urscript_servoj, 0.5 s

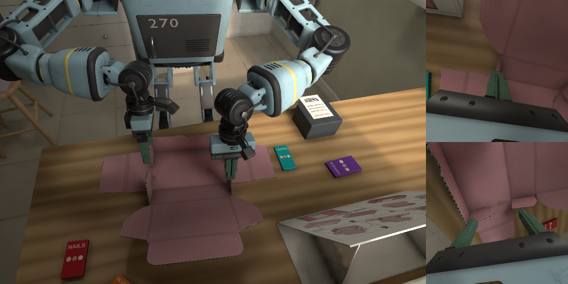R joints 103 34 -94 116 59 -83 -6, 471 -113 98, 29 0 -96, 96 1 29, 90. L joints 102 27 -91 92 63 -78 70, 566 112 79, 27 1 -96, 2 -100 0, 2. Torso joints 415. Base. Camera 945 0 683, -63 10 -77, 11 99 3
servoj([1.7957, 0.5909, -1.6336, 2.0212, 1.0315, -1.4533, -0.1088]) # right
rq_move(46) # right
servoj([1.7758, 0.4737, -1.5882, 1.6128, 1.0926, -1.3558, 1.2135]) # left
rq_move(251) # left
set_torso([0.415])
set_base([0.000, 0.000, 0.0000])

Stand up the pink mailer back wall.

servoj([1.7909, 0.5899, -1.6385, 2.0186, 1.0154, -1.4472, -0.1029]) # right
rq_move(45) # right
servoj([1.6780, 0.5718, -1.7052, 1.9671, 0.4749, -1.3697, 1.6039]) # left
rq_move(252) # left
